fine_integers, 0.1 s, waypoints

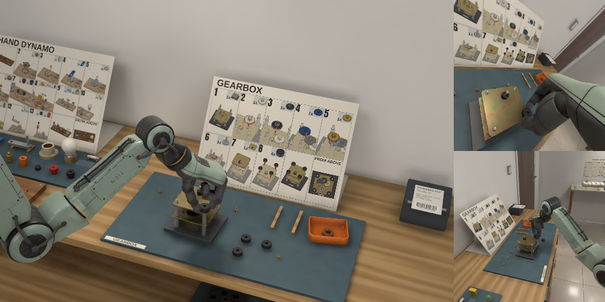R 478 -376 978, 1 0 -100, 53 -85 1, 8, tips 17 37 148, 21 76 150, 9 53 77, -13 51 68. Camera -777 -712 1944, 83 19 -53, 25 -97 4
47825,-37617,97822,30151,8554,172,829,1676,3721,14787,2105,7616,14986,853,5303,7663,-1331,5116,6761

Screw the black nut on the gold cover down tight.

47716,-37618,97883,31244,1306,18,0,2074,4841,14519,2278,6212,14574,854,5401,7613,-1331,5225,6775
